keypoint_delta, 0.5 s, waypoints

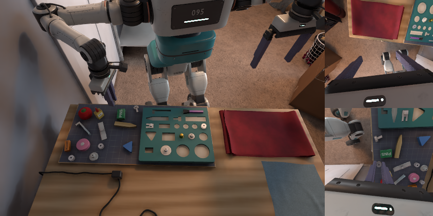R -215 628 461, 0 100 0, -19 0 -98, 19. L 393 453 510, 0 100 0, -97 0 -23, 128. Camera 702, 0 83 56, 100 0 0

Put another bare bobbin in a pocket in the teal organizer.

R670485451500501494502501506 L500500500
